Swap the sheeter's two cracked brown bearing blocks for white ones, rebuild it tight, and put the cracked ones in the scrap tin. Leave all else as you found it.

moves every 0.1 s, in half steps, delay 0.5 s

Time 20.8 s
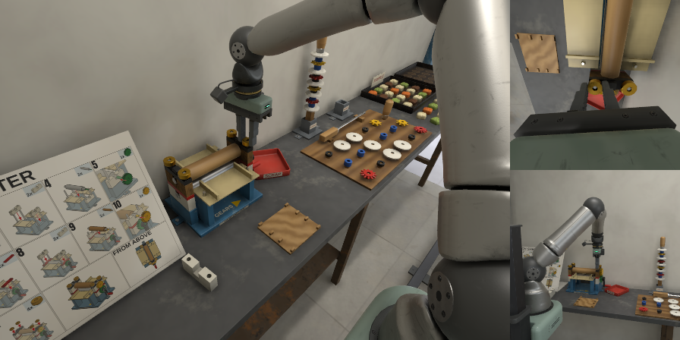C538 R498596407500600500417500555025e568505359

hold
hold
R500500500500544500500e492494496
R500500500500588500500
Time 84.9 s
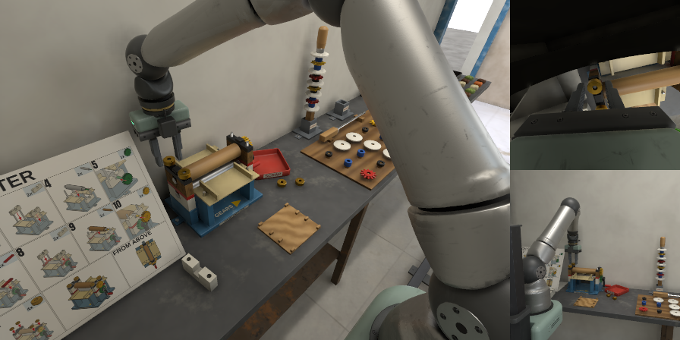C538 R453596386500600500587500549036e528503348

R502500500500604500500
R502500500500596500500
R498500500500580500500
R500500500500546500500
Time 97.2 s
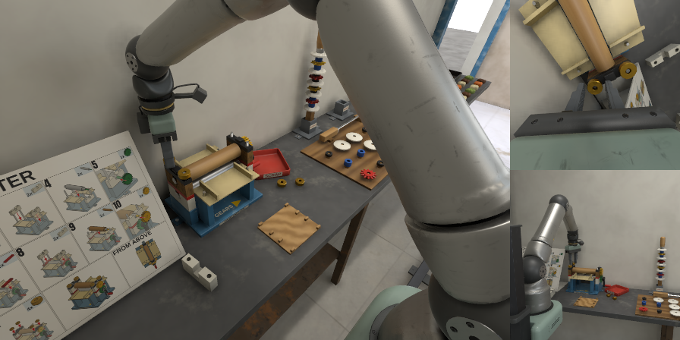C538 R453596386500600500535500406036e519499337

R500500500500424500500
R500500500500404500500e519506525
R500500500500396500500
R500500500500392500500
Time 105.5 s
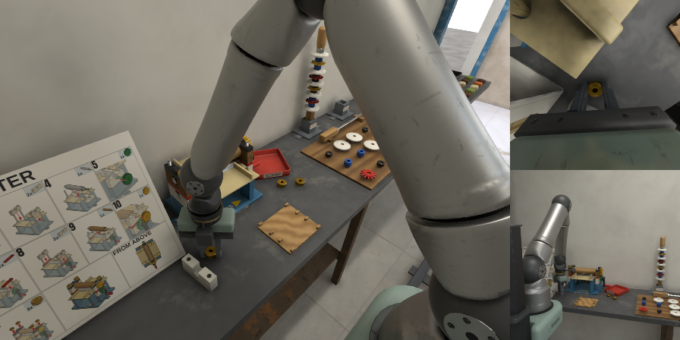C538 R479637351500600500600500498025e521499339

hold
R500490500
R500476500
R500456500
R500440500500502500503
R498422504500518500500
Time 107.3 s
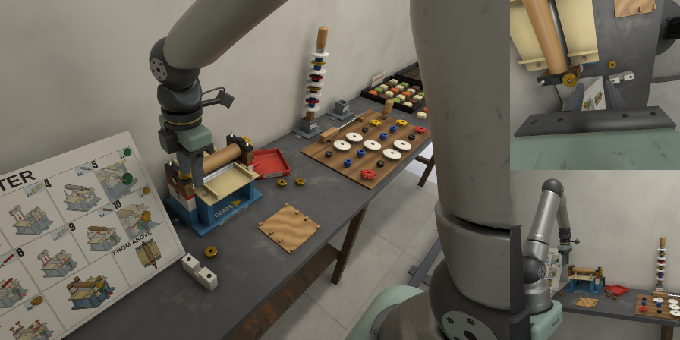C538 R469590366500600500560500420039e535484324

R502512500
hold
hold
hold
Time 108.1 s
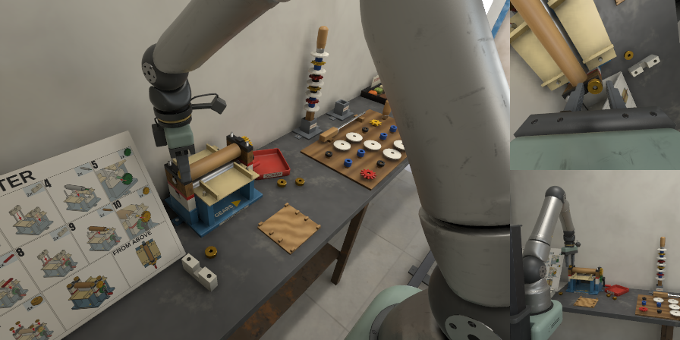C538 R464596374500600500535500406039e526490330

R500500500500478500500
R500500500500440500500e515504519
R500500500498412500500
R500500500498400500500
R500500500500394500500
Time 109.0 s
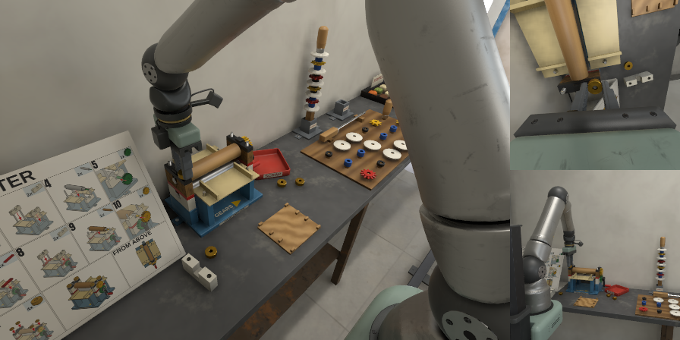C538 R464596374500600500569500427025e529491333

R500500500500392500500
R500500500500392500500e522516531
R500500500500394500500
R500500500500394500500
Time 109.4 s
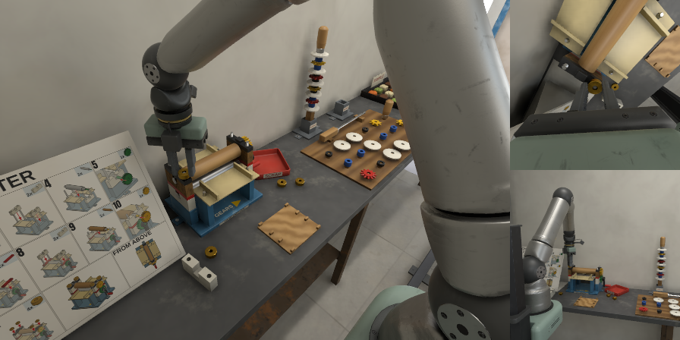C538 R464596375500600500600500501025e533492338

R500500500500392500500
R500500500500392500500e522522533
R500500500500392500500
R500500500500392500500
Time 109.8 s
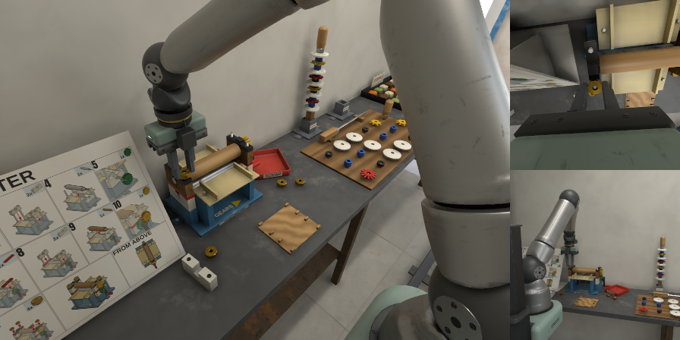C538 R464596374500600500566500575025e538495344

R500500500500392500500e520528531
R500500500500402500500
R500500500500420500500
R500500500500440500500
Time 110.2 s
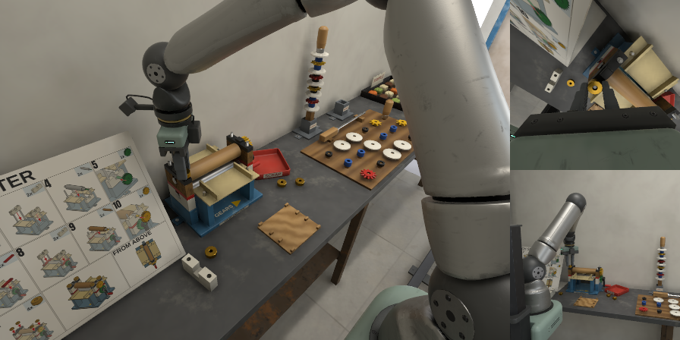C538 R464596374500600500479500598025e544500352

R500500502500462500500
R500500502500480500511
hold
hold
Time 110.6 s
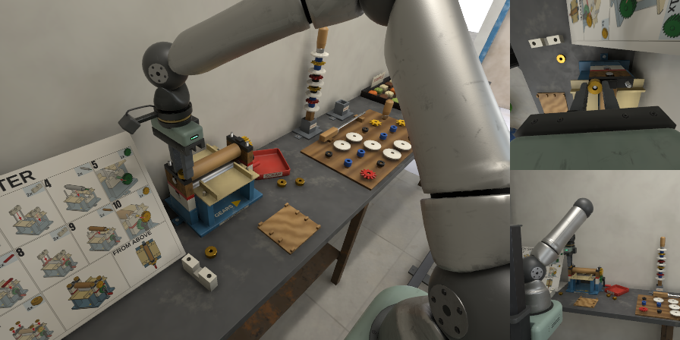C538 R464596374500600500421500561025e547504357

R500500498
hold
hold
hold
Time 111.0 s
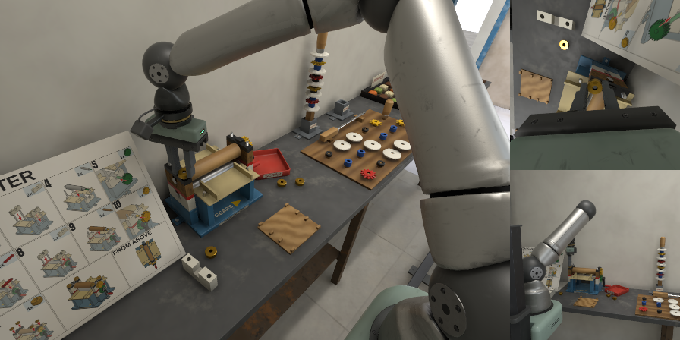C538 R464596374500600500405500532027e548507360

R500500500500544500500e496492494
R500500500500588500500
R500500500500602500500
R500500500500606500500
R500500500500608500500e482478471
R500500500500606500500
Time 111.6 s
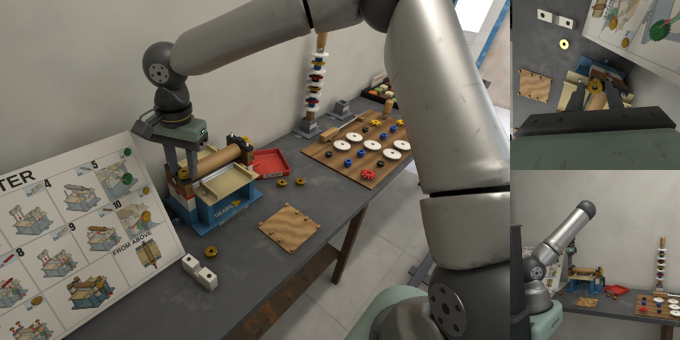C538 R464596374500600500407500537036e548506359

R500500500500606500500
R500498500500608500500
R500500500500608500500e481484475
R500500500500606500500
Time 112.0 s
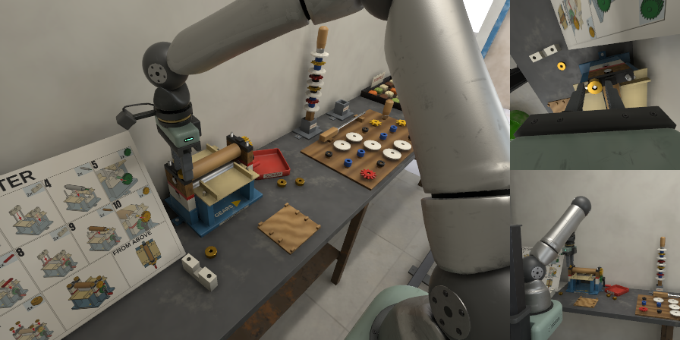C538 R464596374500600500452500588036e544501354

R500500500500606500500
R500500500500608500500
R500500500500608500500
R500500500500606500500e483492479
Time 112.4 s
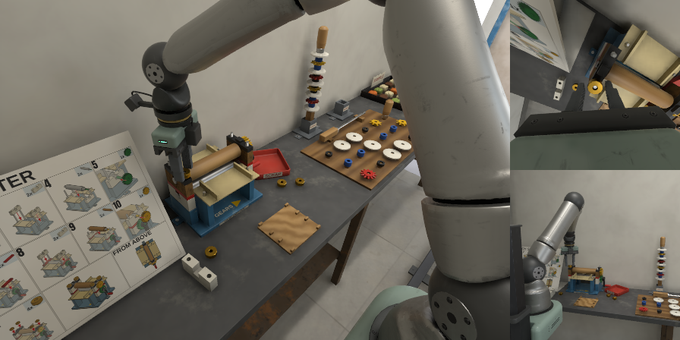C538 R464596374500600500532500595036e540496347

R500500500500606500500
R502500500500608500500
R500500498500606500500
R500500500500606500500
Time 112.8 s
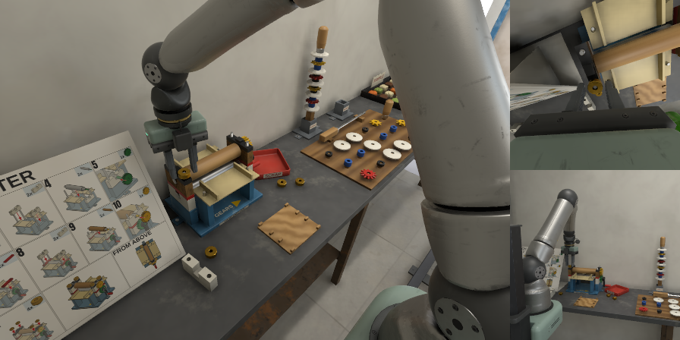C538 R464596374500600500592500540036e535493341

R500500500500596500500e485496483
R500500500500580500500
R500500500500546500500
hold
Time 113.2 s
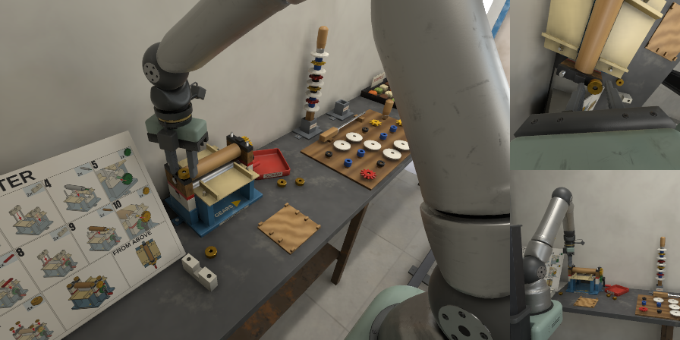C538 R464596374500600500587500450036e530491334

hold
R500500500500500500464
hold
hold
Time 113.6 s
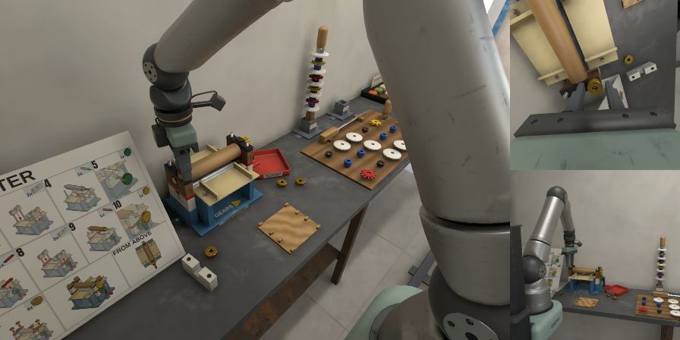C538 R464596374500600499541500409036e527490331

hold
R500500500500494500500
R500500500500460500500
R500500500500424500500
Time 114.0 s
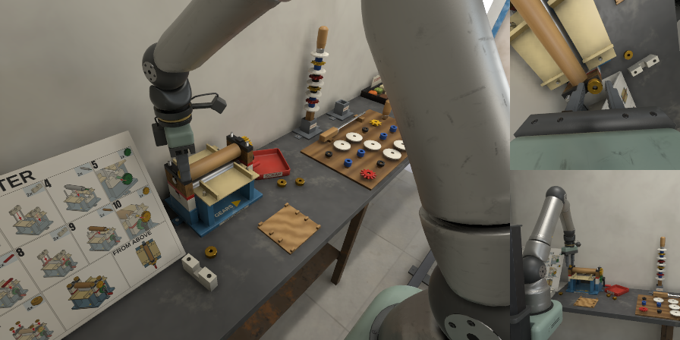C538 R464596374500600500535500406034e527490330

R500500500500404500500e519506523
R500500500500396500500
R500500500500394500500
R500500500500392500500
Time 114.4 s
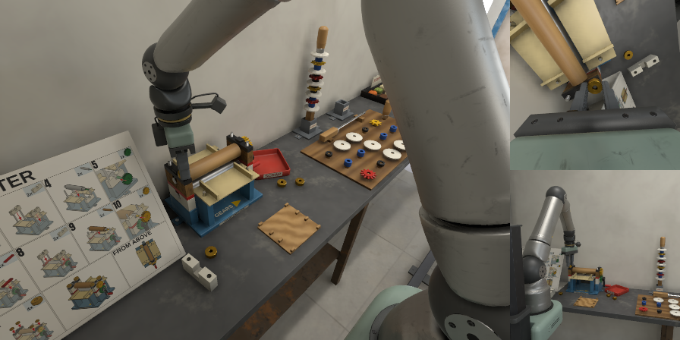C538 R464596374500600500537500407025e527490330

R500500500500392500500e522510529
R500500500500392500500
R500500500500392500500
R500500500500394500500
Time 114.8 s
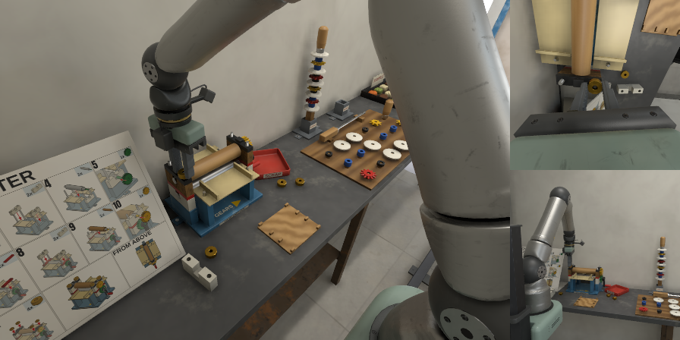C538 R464596374500600500587500451025e531491335

R500500500500394500500
R500500500500392500500e522520533
R500500500500392500500
R500500500500392500500
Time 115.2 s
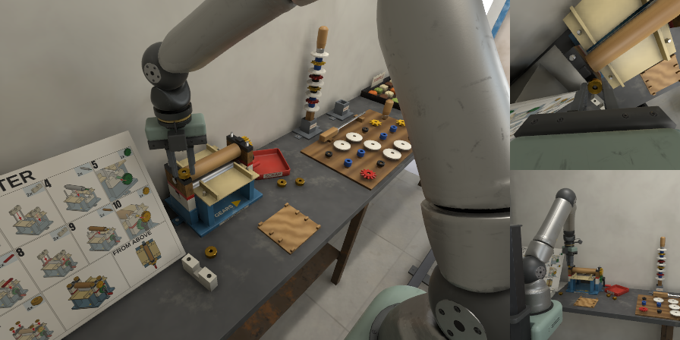C538 R464596374500600500591500542025e536494342

R500500500500392500500
R500500500500392500500e520526535
R500500500500392500500
R500500500498396500500
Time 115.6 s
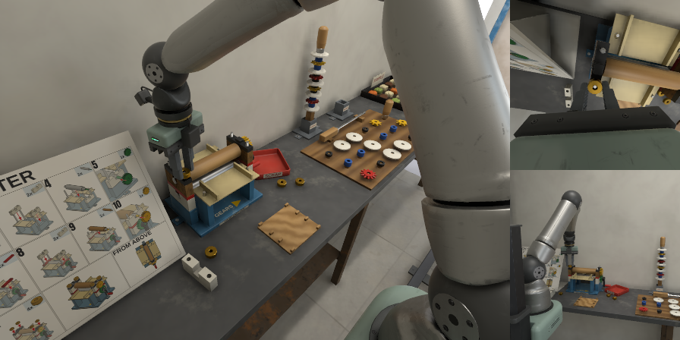C538 R464596374500600500540500592025e540496346

R500500500500410500500
R500500500500428500500e511524523
R500500500500452500500
R500500500500472500511
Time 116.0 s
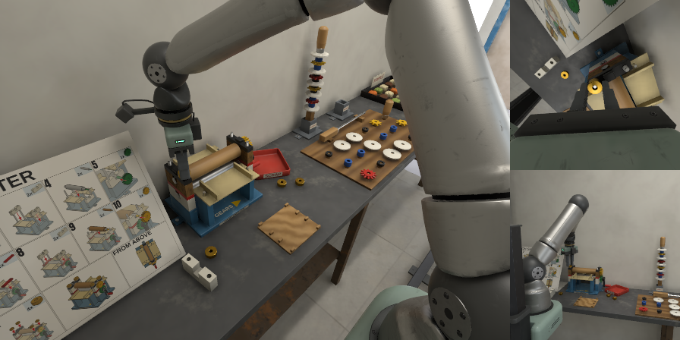C538 R464596374500600500450499586025e545502355

R500500500500488500500
hold
hold
R500500500500500500500
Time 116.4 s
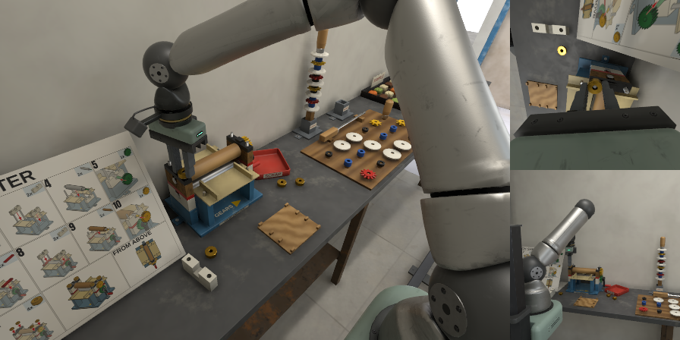C538 R464596374500600500408500540025e548507360

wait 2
R500500500500544500500
R500500500500588500500
R498500498500602500500e481476473
R500500500500606500500
R500500500500608500500
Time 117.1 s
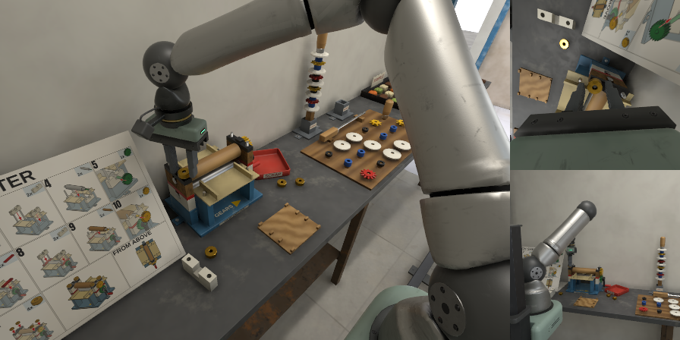C538 R464596375500600500405500532036e548507360

R500500498500608500500
R500500500500606500500e481480475
R500500502500606500500
R502500502500608500500
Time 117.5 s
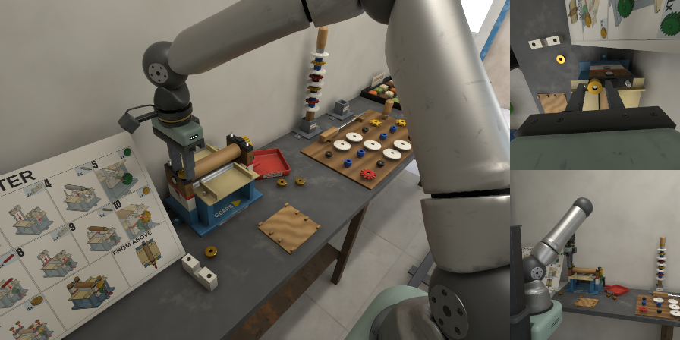C538 R464596374500600500435500576036e546503356

R500500498500608500500
R500500498500606500500
R500500500500606500500e483490479
R500500502500608500500
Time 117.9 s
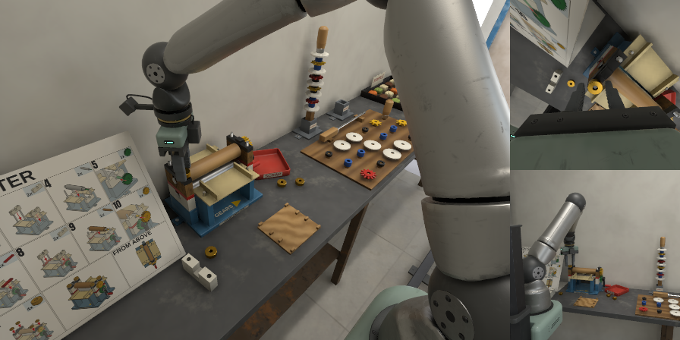C538 R464596374500600500512500599036e541498349

R500500502500606500500
R498500498500606500500
R500500498500608500500
R502500500500608500500e485494479
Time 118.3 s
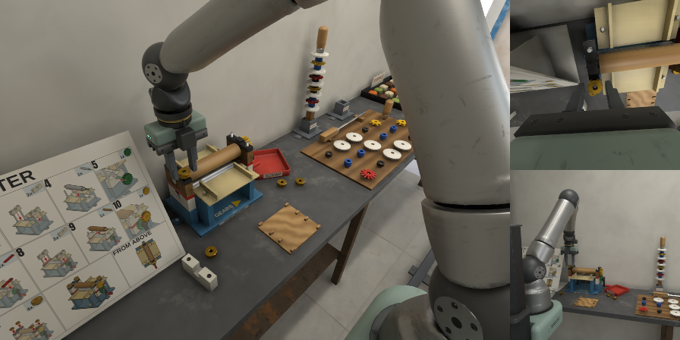C538 R464596374500600500581500558036e536494342

R500500500500604500500
R500500500500594500500
R500500500502580500500
R500500500502548500500
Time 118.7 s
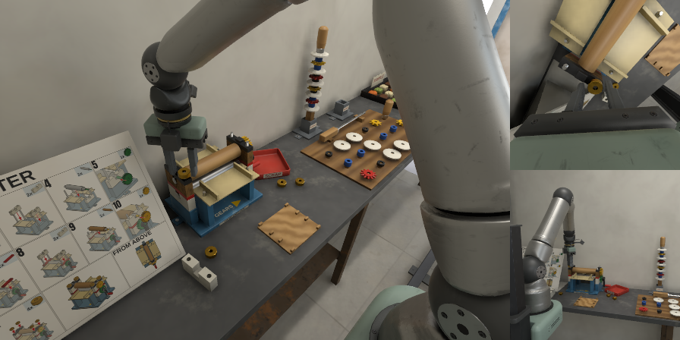C538 R464596374500600500598500479036e532492336

R500500500
hold
R500500500500498500464
hold
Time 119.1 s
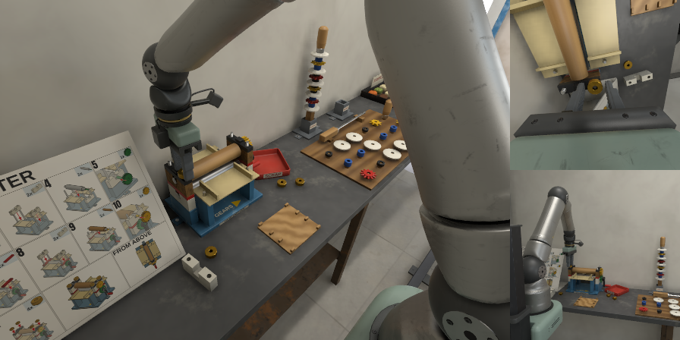C538 R464596374500600500554500416036e528490332

hold
hold
R500500500500494500500
R500500500500462500500
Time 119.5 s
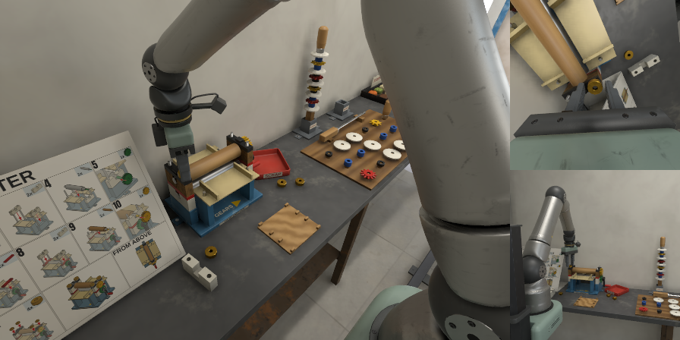C538 R464596374500600500535500406036e527490330

R500500500500424500500
R500500500500404500500e521506527
R500500500500396500500
R500500500498394500500
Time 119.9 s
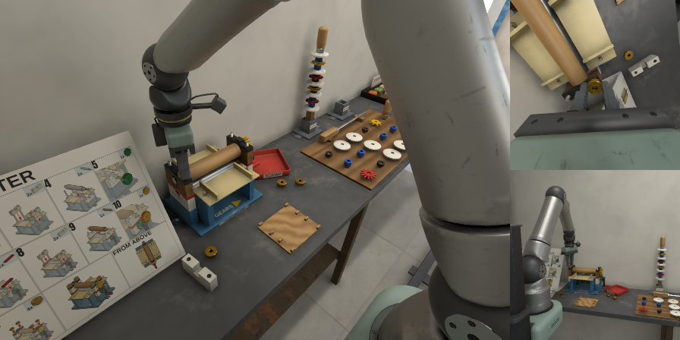C538 R464596374500600500535500406025e527490330

R500500500498392500500
R500500500500392500500
R500500500500392500500e520512529
R500500500500392500500
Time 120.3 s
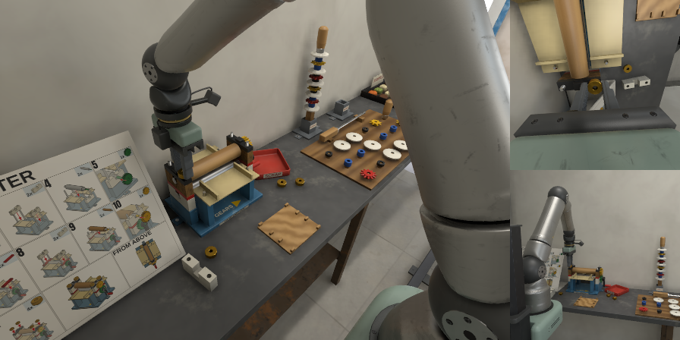C538 R464596374500600500576500435025e530491333

R500500500500392500500
R500500500500392500500
R500500500500392500500e522520531
R500500500500392500500
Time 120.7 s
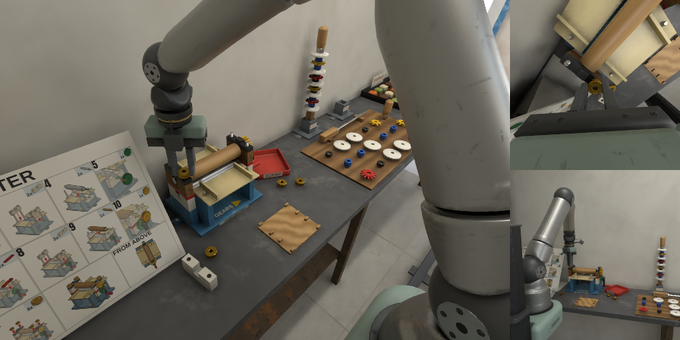C538 R464596374500600500599500512025e534492338

R500500500500394500500
R500500500500394500500e520522533
R500500500500392500500
R500500500500392500500
